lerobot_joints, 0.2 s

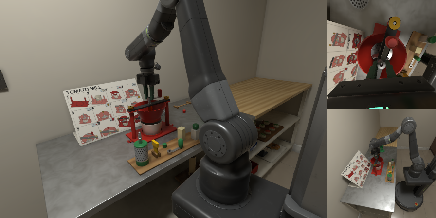R joints 9 32 79 0 68 67, 548 -148 210, 0 0 -100, -97 -23 0, 23. Torso joints 483. Base. Camera -106 421 475, 65 -67 -36, -73 -69 -4
{"j1.pos": 9.5, "j2.pos": 32.2, "j3.pos": 79.4, "j4.pos": -0.1, "j5.pos": 68.1, "j6.pos": 67.5, "grip.pos": 21, "t1.pos": 482.7, "forward.pos": 0.0, "left.pos": 0.0, "turn_left.pos": 0.0}

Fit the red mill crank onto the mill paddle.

{"j1.pos": 9.4, "j2.pos": 32.5, "j3.pos": 79.8, "j4.pos": -0.2, "j5.pos": 67.4, "j6.pos": 67.6, "grip.pos": 0, "t1.pos": 482.7, "forward.pos": 0.0, "left.pos": 0.0, "turn_left.pos": 0.0}
